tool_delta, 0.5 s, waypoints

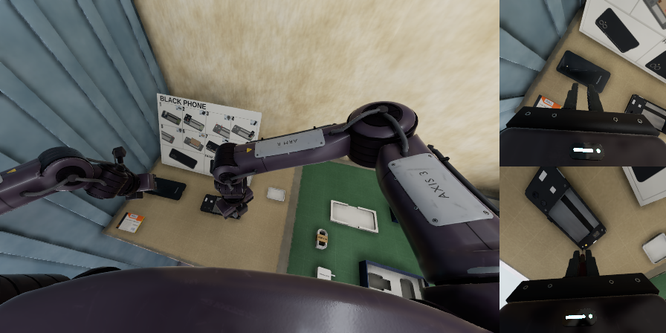R -44 605 237, 0 100 0, 78 0 63, 10. L -347 539 307, -8 89 45, 99 0 17, 17. Base. Head 5 54. Camera 1510, 0 81 59, 100 0 0

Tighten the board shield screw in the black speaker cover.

R501498504500499626490 L500500500 B500500500 E501500
